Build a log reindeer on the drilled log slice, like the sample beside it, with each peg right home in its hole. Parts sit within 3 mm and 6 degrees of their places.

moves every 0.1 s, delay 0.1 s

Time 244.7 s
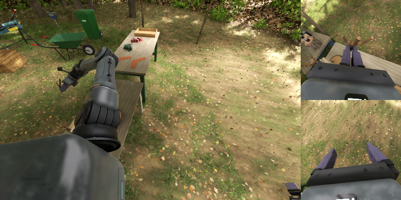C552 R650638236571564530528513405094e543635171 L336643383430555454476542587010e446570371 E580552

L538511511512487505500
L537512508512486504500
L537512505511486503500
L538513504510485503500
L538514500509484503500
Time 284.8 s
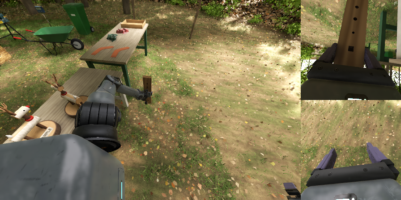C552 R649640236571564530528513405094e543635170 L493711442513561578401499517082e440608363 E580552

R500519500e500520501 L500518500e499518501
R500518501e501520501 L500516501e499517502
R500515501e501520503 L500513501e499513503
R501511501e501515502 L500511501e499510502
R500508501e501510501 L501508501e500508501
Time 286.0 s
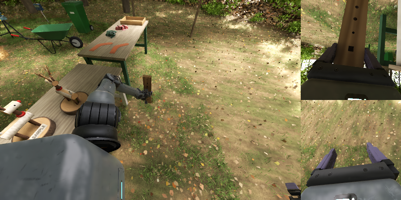C552 R649638236571564530528513405094e543635171 L493709442513561578401499517082e440606364 E580552

R500504501e500504500 L500502500e499503500
R500507500e500508500 L500506500e499507500
R500511500e500511500 L500510500e500510500
R500514501e500514500 L500513501e500513501
R500518501e500518500 L500516501e500517501
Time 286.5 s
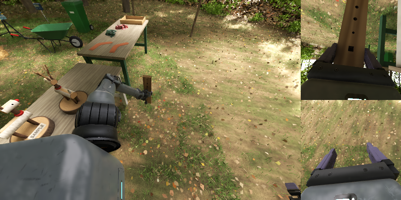C552 R649638236571564530528513405094e543635171 L493710442513561578401499517082e440606363 E580552

R500521501e500520500 L500519501e500520500
R500523500e500520499 L500522501e500524499
R500525500e499521498 L501524500e500526498
R500524500e499521499 L500523500e500523499
R500521501e500520500 L500520500e500520500
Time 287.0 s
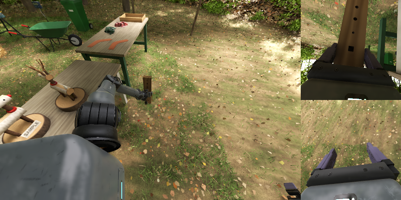C552 R649640236571564530528513405094e543635170 L493711442513561578401499517082e441608363 E580552

R500519501e500520500 L500518501e499518501
R500519501e500520501 L500518501e499519501
R500521501e500520500 L500519501e499520500
R500521501e500520500 L500520500e500520500
R500520500e500520500 L500519500e500519501
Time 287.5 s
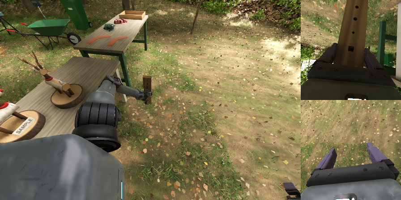C552 R649640236571564530528513405094e543635170 L493711442513561578401499517082e441608363 E580552

R500520500e500520500 L501518501e500520500
R501520501e500520500 L501518501e499519500
R501520501e500520501 L500518500e499518501
R500521501e500520500 L500519501e500520500
R499520500e500520499 L500519501e500520500
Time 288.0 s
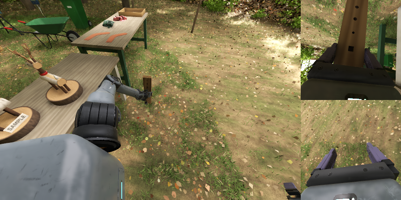C552 R650640236571564530528513405094e543635170 L493711442513561578401499517082e441608363 E580552

R500519500e500520500 L500519500e500519500
R500519500e500520501 L500518500e500518501
R500519501e500520501 L500517501e499518501
R500521501e500520500 L500519501e499520500
R500520501e500520500 L500519501e500520500
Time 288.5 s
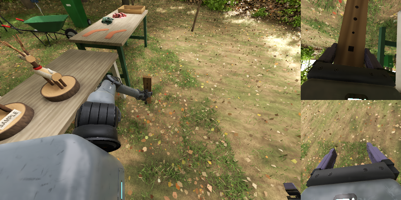C552 R649640236571564530528513405094e543635170 L493711442513561578401499517082e440608363 E580552

R500519500e500520500 L500518500e500518501
R500520501e500520500 L501518501e500519501
R500521501e500520500 L500520501e500521500
R500521501e500520500 L500520501e500521500
R500520500e500520500 L500519500e499520500
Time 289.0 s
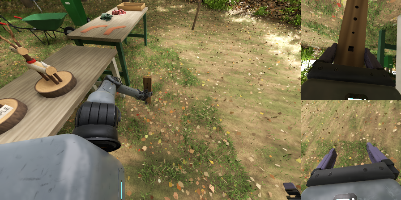C552 R649640236571564530528513405094e543635170 L493711442513561578401499517082e441608363 E580552

R500520500e500520500 L500518500e499519500
R500519501e500519500 L500517501e500518501
R500519501e500519500 L500518501e500519500
R501518501e501519500 L500517501e500518501
R501520500e500520500 L501519500e500519501
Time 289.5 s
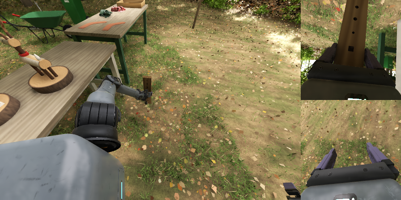C552 R649640236571564530529513405094e543635170 L493711442513561578401499517082e440608363 E580552

R500520500e500521500 L501519501e500519501
R500520501e500521501 L500519501e499519501
R500518501e500520501 L500516501e499517501
R500516501e501519502 L500514501e499514502
R500512501e501516502 L500511501e499511502
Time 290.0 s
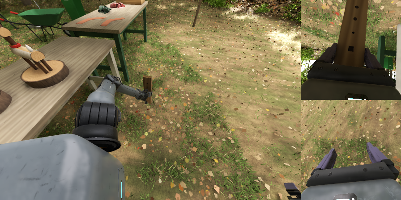C552 R650639236571564530528513405094e543635171 L493710442513561578401499517082e440607363 E580552

R500508501e501510501 L500507501e499509501
R500504501e500504500 L501503501e500505500
hold
hold
L500499500
hold
